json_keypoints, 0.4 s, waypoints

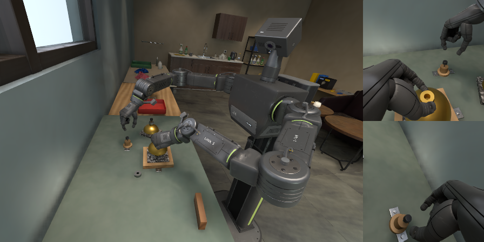R 636 -137 102, 0 1 -100, 87 50 0, 19, tips 12 18 104, 12 61 105, 5 36 63, -8 34 56, -18 33 50. L 521 -13 96, -1 -65 -76, -100 0 1, 9, tips 13 -23 104, 13 -53 105, 5 -37 53, -9 -36 47, -18 -35 43. Base. Camera 645 559 512, -32 -83 -46, -95 30 11
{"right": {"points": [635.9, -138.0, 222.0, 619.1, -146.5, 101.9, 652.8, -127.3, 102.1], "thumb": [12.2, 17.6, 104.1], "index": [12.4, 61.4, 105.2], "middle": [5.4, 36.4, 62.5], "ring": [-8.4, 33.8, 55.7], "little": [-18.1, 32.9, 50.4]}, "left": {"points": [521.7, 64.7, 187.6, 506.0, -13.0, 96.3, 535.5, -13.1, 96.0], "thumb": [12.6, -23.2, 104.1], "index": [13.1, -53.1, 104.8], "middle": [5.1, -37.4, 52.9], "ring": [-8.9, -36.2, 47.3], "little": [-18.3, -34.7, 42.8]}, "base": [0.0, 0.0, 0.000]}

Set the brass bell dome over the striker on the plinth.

{"right": {"points": [635.8, -137.8, 222.1, 619.2, -146.4, 102.0, 652.8, -127.2, 102.2], "thumb": [12.1, 17.5, 104.0], "index": [12.3, 61.4, 105.2], "middle": [5.4, 36.5, 62.6], "ring": [-8.4, 33.8, 55.8], "little": [-17.9, 32.9, 50.5]}, "left": {"points": [521.1, 48.2, 194.9, 510.5, -13.6, 92.1, 530.5, -13.7, 92.0], "thumb": [13.7, -33.4, 101.3], "index": [14.1, -43.1, 102.8], "middle": [5.1, -37.4, 52.8], "ring": [-9.1, -36.3, 47.1], "little": [-17.9, -34.4, 42.9]}, "base": [0.1, 0.0, 0.000]}
